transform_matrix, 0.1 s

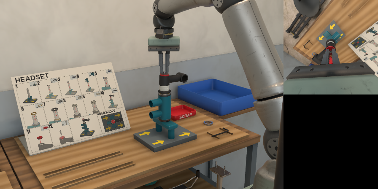R 589 -27 290, 0 0 -100, 62 78 0, 9. Camera -395 664 581, 82 -49 -30, -52 -85 -3
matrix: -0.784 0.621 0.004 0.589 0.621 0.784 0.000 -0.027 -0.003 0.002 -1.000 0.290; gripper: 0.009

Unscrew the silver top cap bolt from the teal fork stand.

matrix: -0.987 0.163 0.004 0.588 0.163 0.987 0.002 -0.026 -0.003 0.002 -1.000 0.290; gripper: 0.000
